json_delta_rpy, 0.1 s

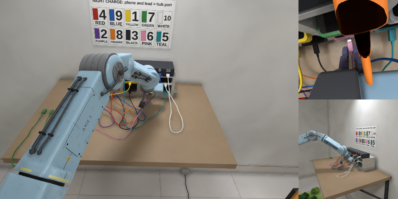R 834 56 56, 57 22 -79, 37 -93 0, 11. Camera 15 -242 609, 78 27 -56, 36 -93 5

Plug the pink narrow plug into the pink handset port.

{"arm": {"position": {"x": 3.4, "y": 0.9, "z": -0.7}, "grip": 0.00}}
